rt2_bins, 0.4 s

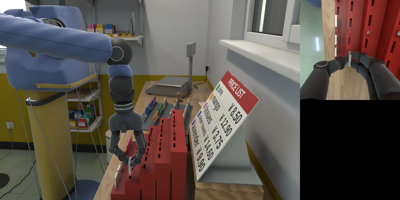R 700 -714 138, 7 1 -100, 98 18 7, 0, tips 0 -12 176, 15 10 177, -15 9 177. Base. Camera 950 -1421 586, -23 92 -30, 97 24 -1

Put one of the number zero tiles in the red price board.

0 126 130 123 128 128 128 255 128 128 128 128 128 128 128 128 128 128 128 128
